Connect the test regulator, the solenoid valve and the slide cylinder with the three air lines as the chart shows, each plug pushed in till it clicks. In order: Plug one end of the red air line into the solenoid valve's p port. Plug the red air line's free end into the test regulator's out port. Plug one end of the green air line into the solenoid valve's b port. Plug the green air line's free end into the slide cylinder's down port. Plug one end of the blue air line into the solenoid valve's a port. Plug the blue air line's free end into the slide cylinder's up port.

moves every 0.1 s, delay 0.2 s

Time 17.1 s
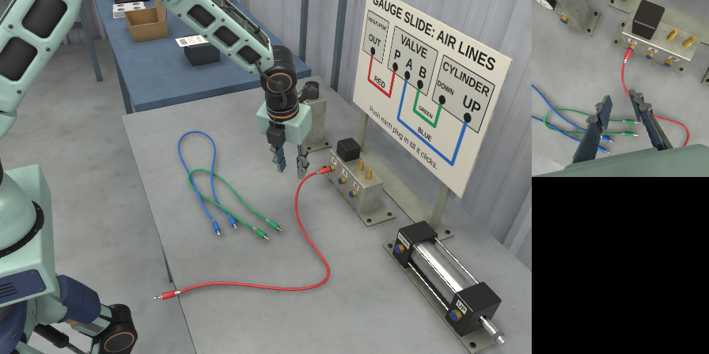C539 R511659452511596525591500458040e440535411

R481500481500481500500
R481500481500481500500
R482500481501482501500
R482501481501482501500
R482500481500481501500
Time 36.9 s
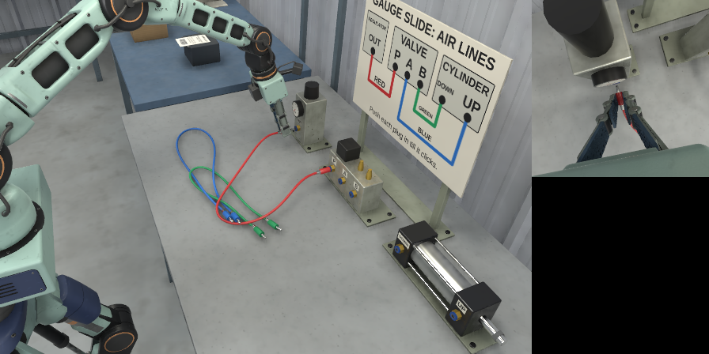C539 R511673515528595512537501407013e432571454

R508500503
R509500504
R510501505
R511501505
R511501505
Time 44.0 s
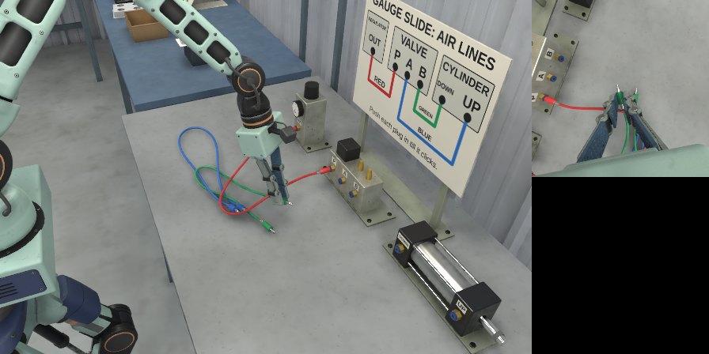C539 R508666440525596488457500410013e425541438

R521491503501482501500
R522495504500482501500
R522498503500482500500
R522501503501482500500
R522504503501482501500
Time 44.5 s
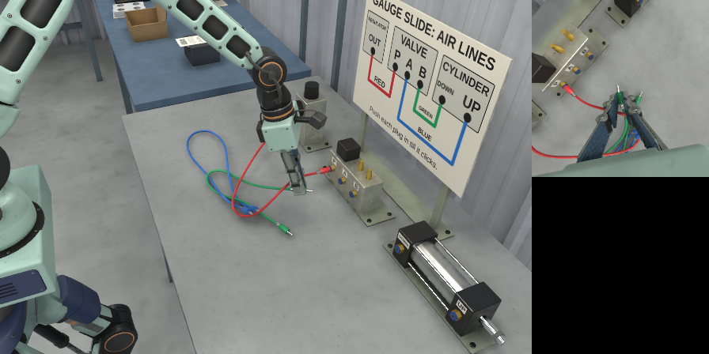C539 R519662442526596498491500400013e434540428

R521506504501481501500
R520509505501481500500
R518512505500482500500
R515513505500484500500
R512514504500487500500
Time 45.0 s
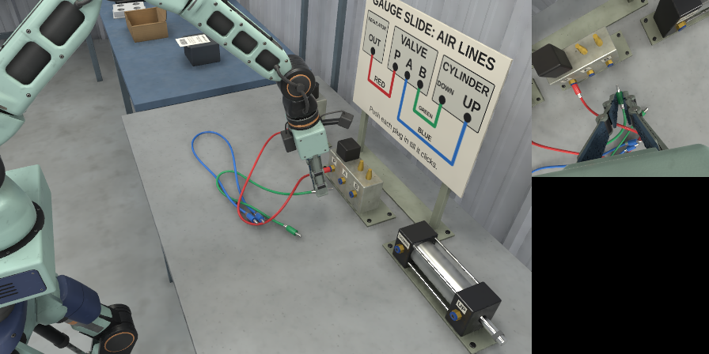C539 R531666444524597507526500403013e446546420

R509513503501492500500
R508512503
R504508502
hold
hold
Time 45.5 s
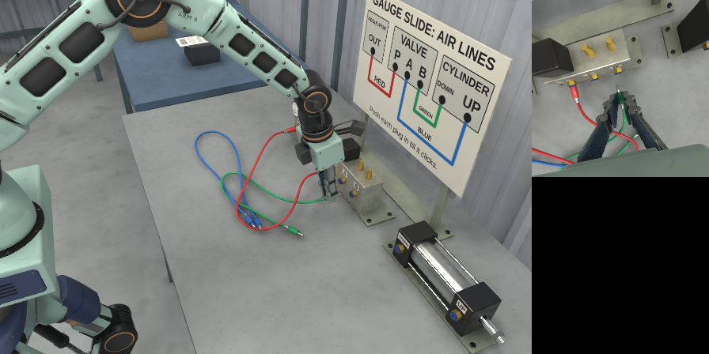C539 R535672446523597511538501408013e452552418

hold
R501500500
hold
R503500497
R507500494499499501500
R510500497
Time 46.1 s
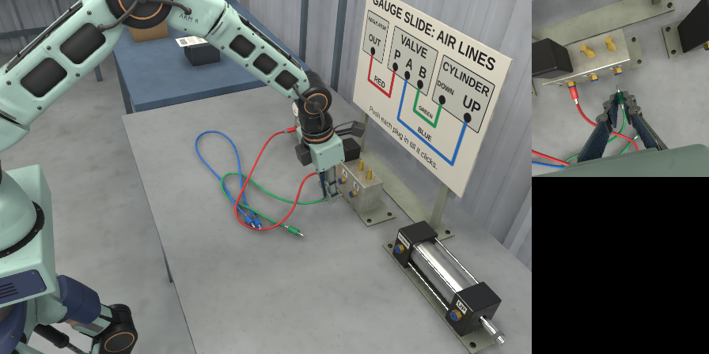C539 R536672446523597511538501408013e453552418

R510500502
R509500504
R508500504500500499500
R507500503
R506500503
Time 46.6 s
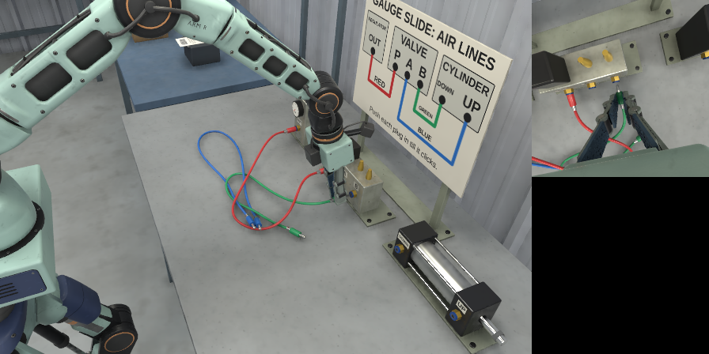C539 R541672445522597510539501408013e455556418

R508500503
R510500504
R511500504
R512500505
R511500505
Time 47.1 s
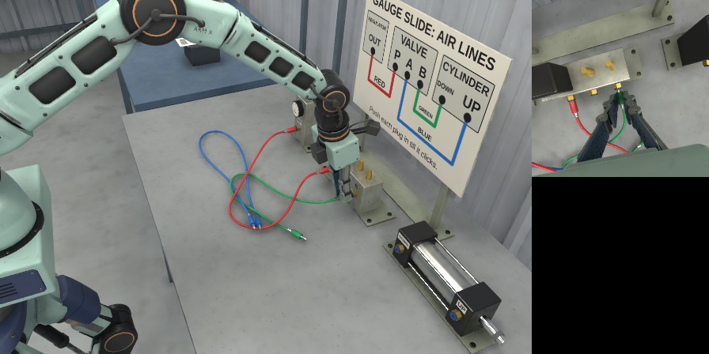C539 R543672447521597509539501408013e457560418

hold
R505500502
R501500500
R498500499
R497500499
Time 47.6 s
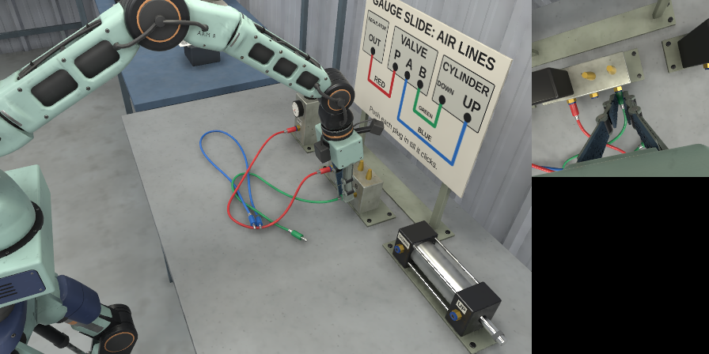C539 R544672447521597509539501408013e457560418

R497500499
hold
hold
R499500499500500501515
R500500500
hold
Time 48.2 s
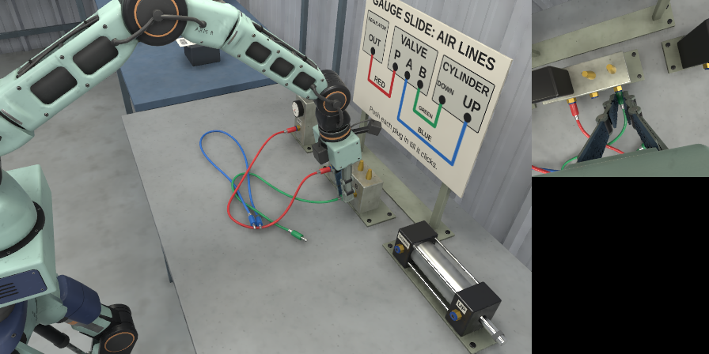C539 R544672447523597510539501408013e457559418

hold
hold
R496490498500501500512
R491481496500504500500
R488478494500509499500
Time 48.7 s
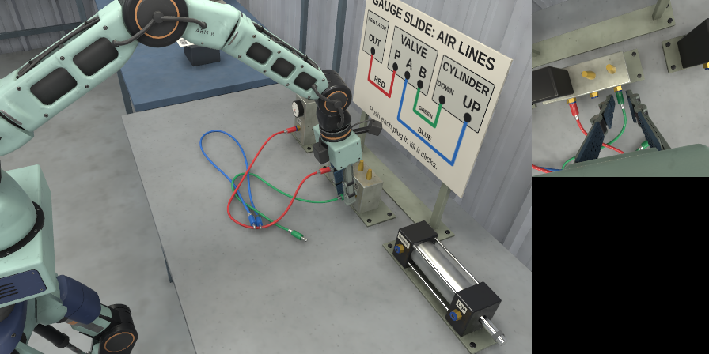C539 R544672447522597510538501408030e456558418

R487482493500515499500
R486486491500517500500
R483488490500517500500
R482491488500518500500
R481494488500518500500e481489514
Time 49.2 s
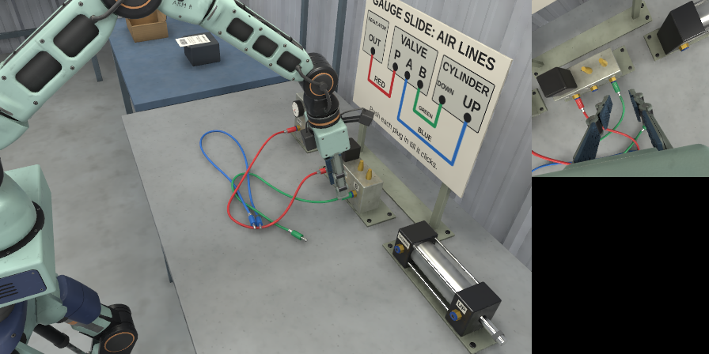C539 R537662443525597505516501401040e446547421

R481497487499517500500e481491514
R481499487499517499500
R482501487499517499500
R481503487499517500500
R481505487499518500500
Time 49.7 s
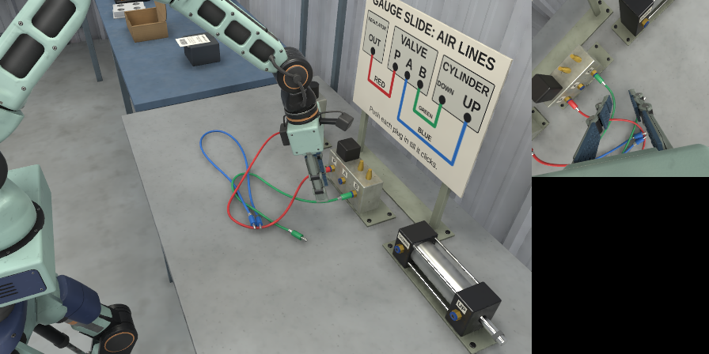C539 R527660436527596497483502401040e437541427

R483507488500518500500
R485511489500517500500
R487515491499517499500
R491518494499516499500
R495518497499515500500
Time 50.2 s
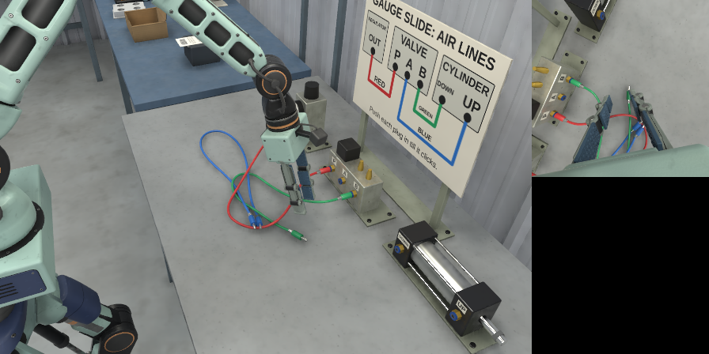C539 R517664429525596488451502413040e432542434

R498515498499511500500
R499511499500508500500
R500505500500504500500
hold
hold
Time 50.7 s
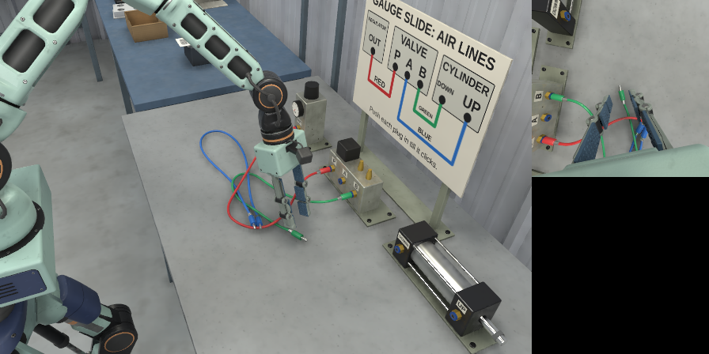C539 R515672428522596482433501426040e433549439

hold
R500508500500500500487
R500517500
R500522500
R499521500
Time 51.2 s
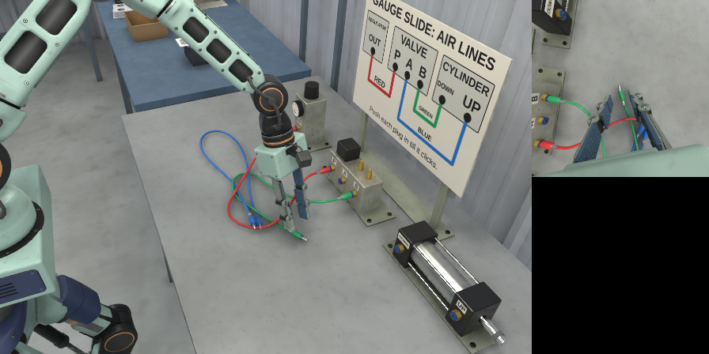C539 R515676428522596482433501426028e434551440

R500516500
R500511500
R500505500
hold
hold
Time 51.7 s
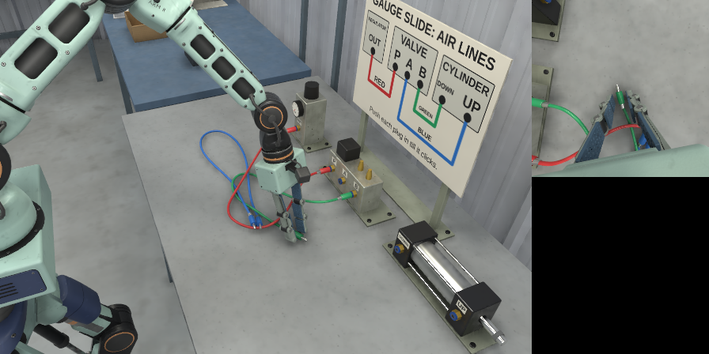C539 R515684428522596482433501426027e437555441

R500500500500500500473
hold
hold
hold
hold
hold
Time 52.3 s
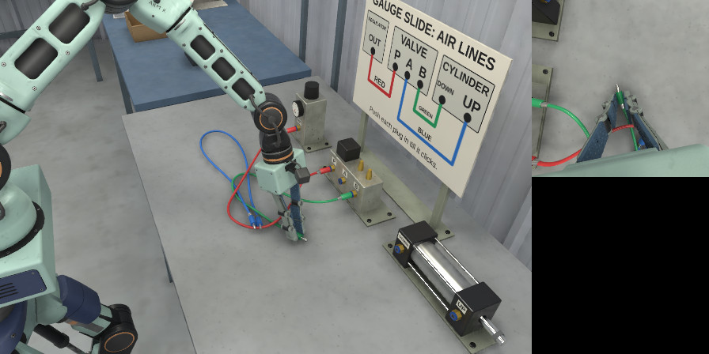C539 R515684428522596482433501426014e437555441

hold
hold
R502489498500498500500
R505478496500495500500
R507473493501489501500
R509473491501484501500
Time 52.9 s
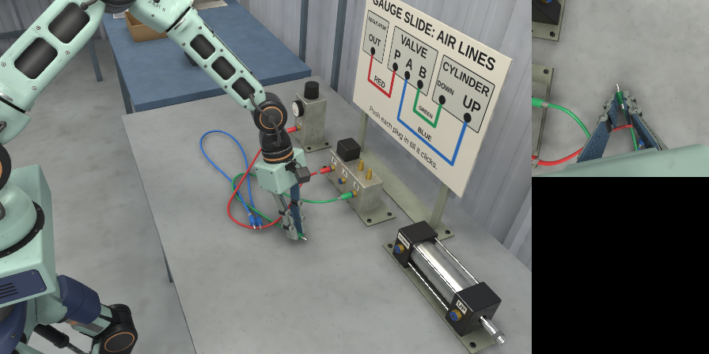C539 R516680427522596482435501424013e436552439

R512474489500482501500
R515476488500482501500
R518480486500482501500
R520483483500482501500
R521489481501482501500
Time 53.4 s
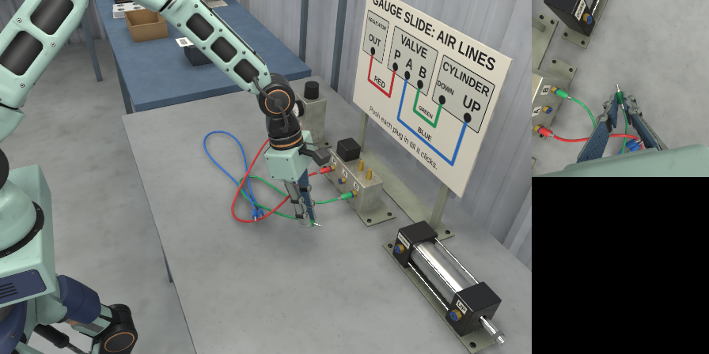C539 R522666422526596490461501408013e439541424

R523493480501482501500
R524497479501482501500
R524499480500481500500
R524502480500481500500
R525504482500482500500
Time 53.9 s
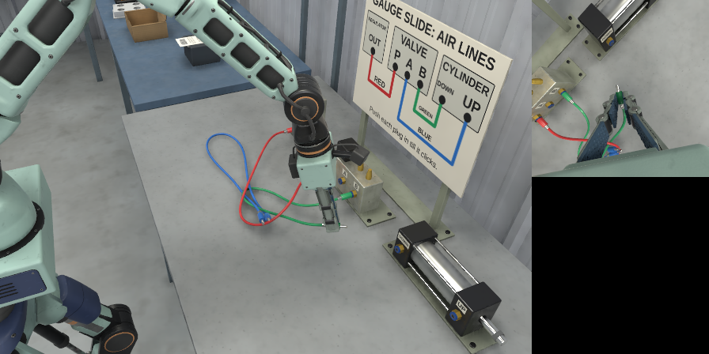C539 R535662411526597499495501400013e448541407

R526508485501482500500
R525513488501482501500
R522516493500484500500
R517517498500486500500
R512515502500492499500
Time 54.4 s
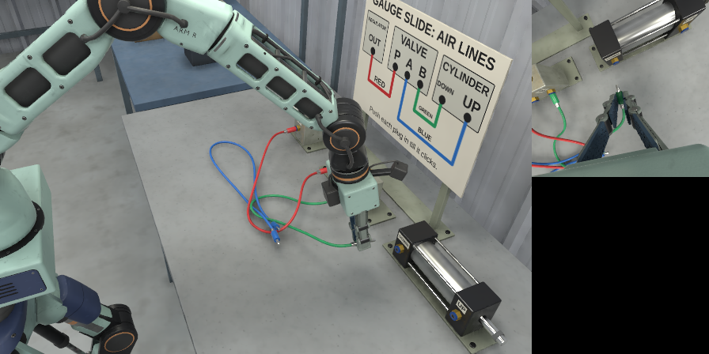C539 R548666402523597508529501404013e460552394

R510512502
R505507502
hold
hold
hold
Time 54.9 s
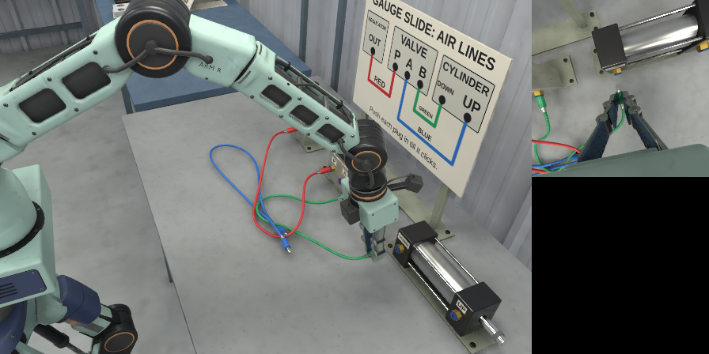C539 R553673403523597510538501407013e464557393

hold
hold
hold
hold
hold
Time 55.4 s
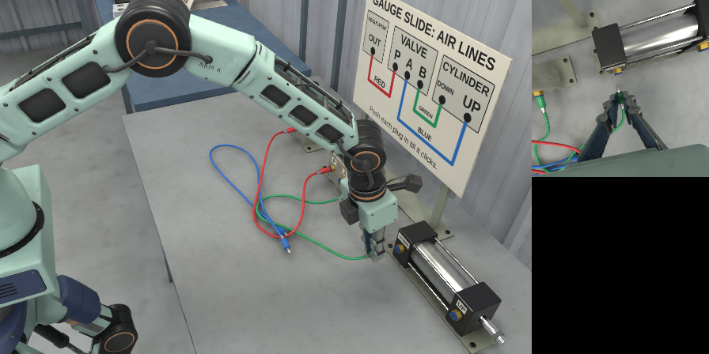C539 R553672403523597510538501407013e464557393

hold
hold
hold
hold
hold
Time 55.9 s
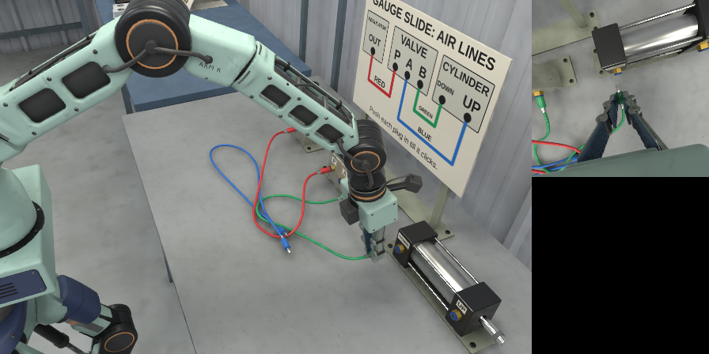C539 R553672403523597510538501407013e464557393

hold
hold
hold
hold
hold
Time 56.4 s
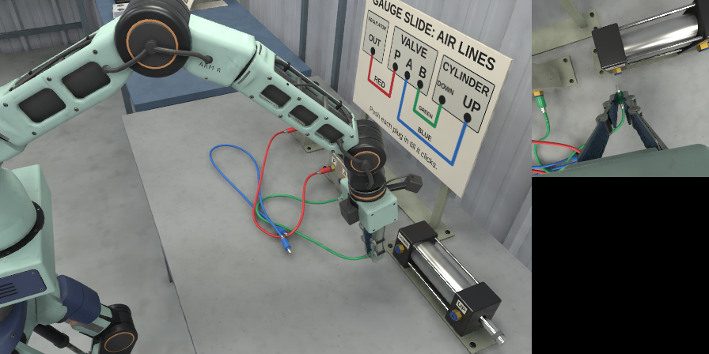C539 R553672403523597510538501407013e464557393

hold
hold
hold
hold
hold
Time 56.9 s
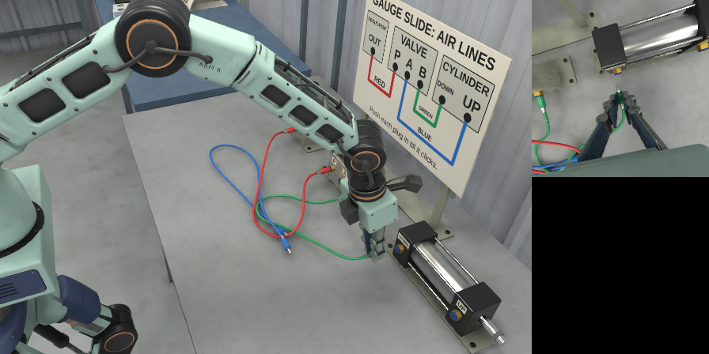C539 R553672403523597510538501407013e464557393

hold
hold
hold
hold
hold
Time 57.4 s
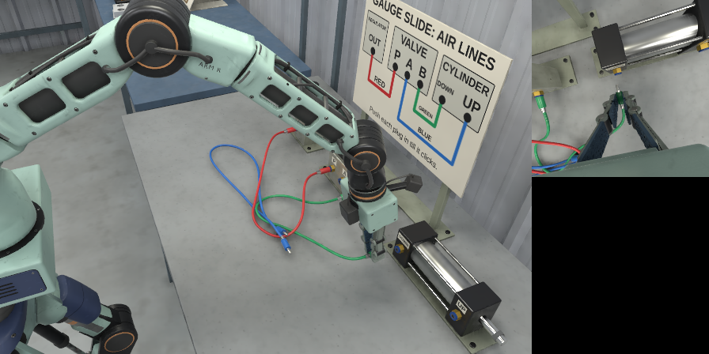C539 R553672403523597510538501407013e464557393

hold
hold
hold
hold
hold
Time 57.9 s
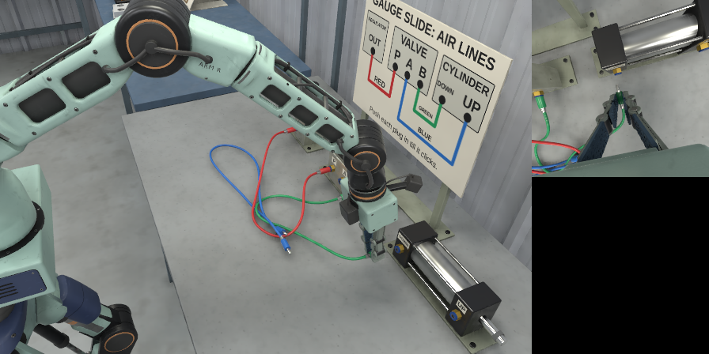C539 R553672403523597510538501407013e464557393

R504500497499498501500
R507500495
R509500497
R510500501500499500500
R509500503
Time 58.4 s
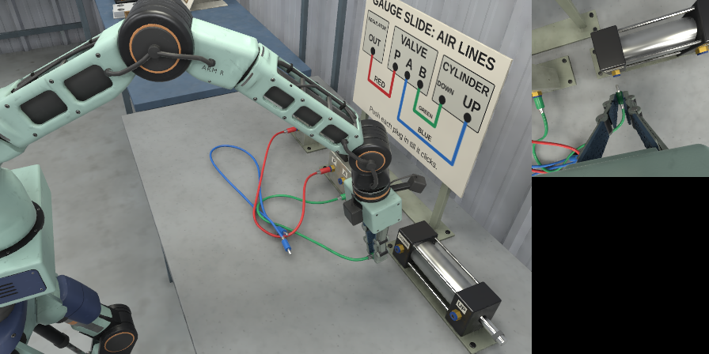C539 R555672402522597510539500408013e465560392

R508500503
R507500503
R507500503
R508500504
R510500505
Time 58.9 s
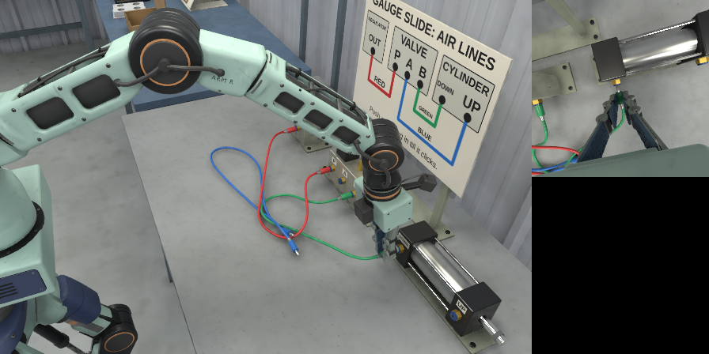C539 R560672403521597510540501408013e467564393

R510500505
R511500505
R512500505
R508500504
R505500503
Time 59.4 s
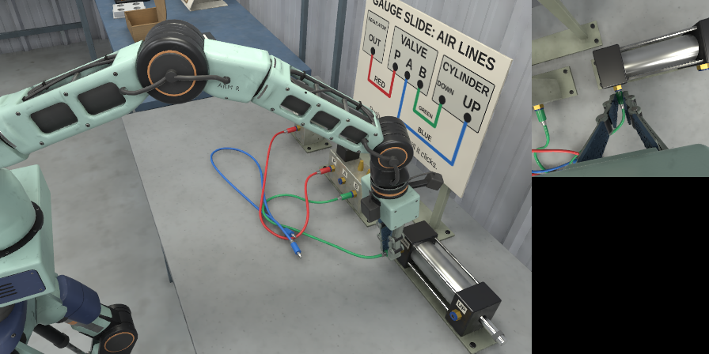C539 R562672404520598509540501408013e469569393

R501500501
R498500500
R497500499
R497500499
hold
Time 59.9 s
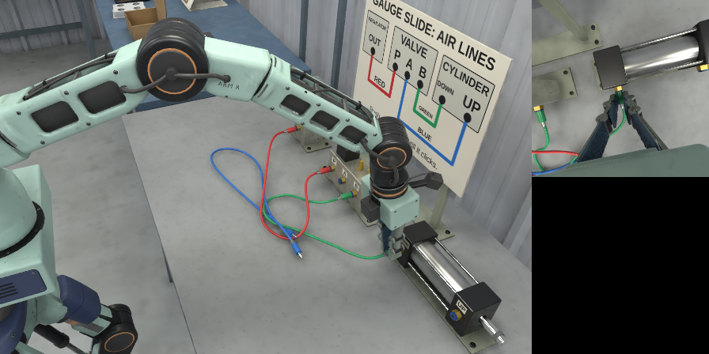C539 R562672404522597510539500408013e468566393

hold
hold
R499500500500500501515
R500500500
hold
